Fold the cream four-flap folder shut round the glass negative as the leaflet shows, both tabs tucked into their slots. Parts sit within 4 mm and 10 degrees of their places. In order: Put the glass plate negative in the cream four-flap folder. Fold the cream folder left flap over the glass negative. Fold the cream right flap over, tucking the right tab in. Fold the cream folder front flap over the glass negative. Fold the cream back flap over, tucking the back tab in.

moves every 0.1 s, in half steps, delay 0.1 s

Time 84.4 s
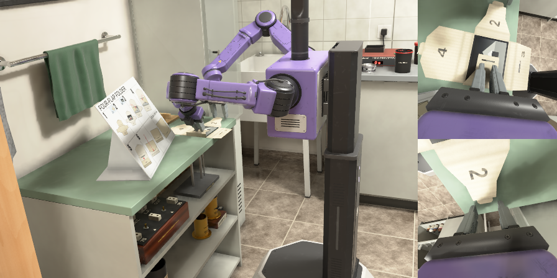C520 R502655726512596524411500545046e559556742 L479653681525581554590501457015e476582573

hold
hold
R498502501500500500496
hold
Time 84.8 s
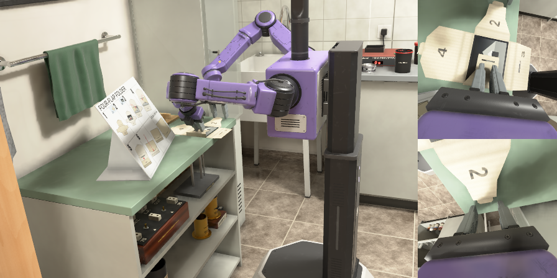C520 R502655726513596525411500545042e558556741 L479653681525581554590501457015e476582573

R498502501500500500496
hold
R498500501500500500496
hold
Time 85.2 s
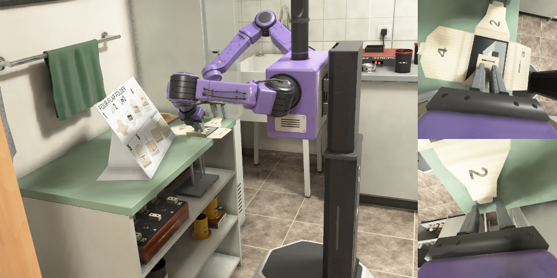C520 R502655726512596525411500545034e558556741 L479653681525581554590501457015e476582573

R498500501500500500496
hold
R498502501500500500496
hold
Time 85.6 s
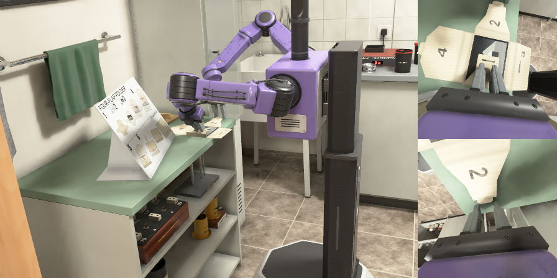C520 R502655726512596525411500545026e558556741 L479653681525581554590501457015e476582573

R498502501500500500496
hold
R498502501500500500496
hold
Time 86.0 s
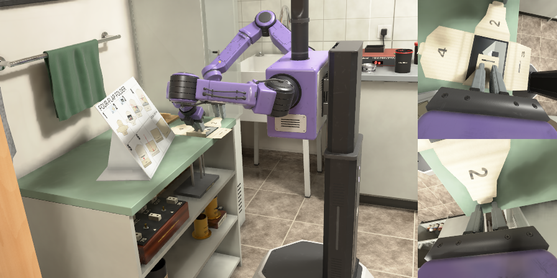C520 R502655726512596525411500545018e558556741 L479653681525581554590501457015e476582573

R498502501500500500496
hold
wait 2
R497496499507500495500
R497492497514500492500e476484464
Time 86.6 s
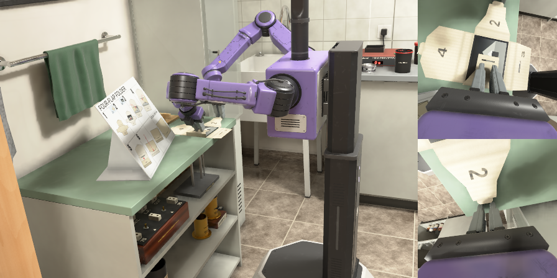C520 R502655726512596525411500545014e558556741 L479653681525581554590501457015e476582573

R496492495514500492497
R496496495
R496500495
R496502495
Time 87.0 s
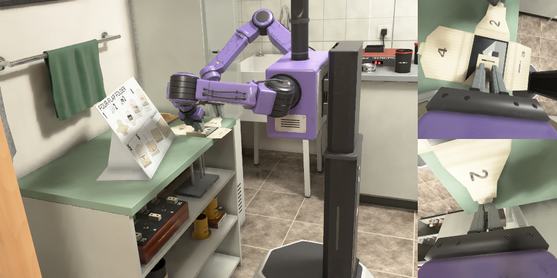C520 R501654725516594532411500545011e554554736 L479653681525581554590501457015e476582573

hold
R497500497
R496502495496500501500
R496502495491500504500
